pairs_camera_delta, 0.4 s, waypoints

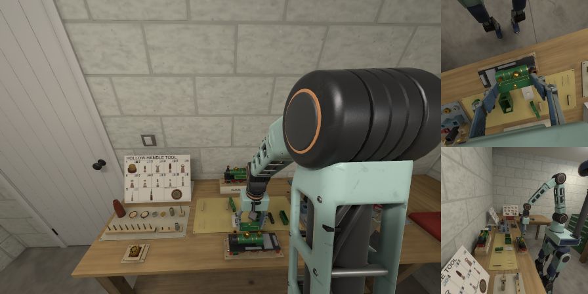R 123 325 617, 0 87 49, -100 1 -1, 83. Base. Camera 760, 0 -88 -48

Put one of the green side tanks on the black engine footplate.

position x=+23 y=+60 z=-6 rotation rx=-0.3 ry=+0.1 rz=-0.2 grip=-11 | base forward=+0 left=-1 turn_left=+0.0
